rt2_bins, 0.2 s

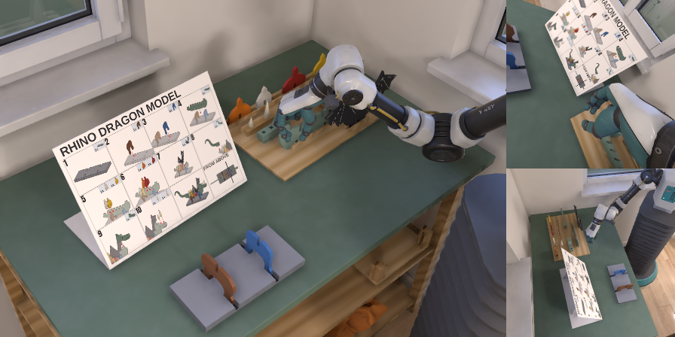R 482 -345 171, -7 3 -100, 98 -17 -7, 18, tips 15 30 125, 24 63 125, 7 63 125, -9 40 66, -21 39 59. Base. Camera 600 784 1152, -1 -72 -70, -100 -1 3

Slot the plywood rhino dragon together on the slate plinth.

0 118 97 126 119 129 101 207 128 128 128 128 128 128 128 128 128 128 128 128 128 128 128 128 128 128
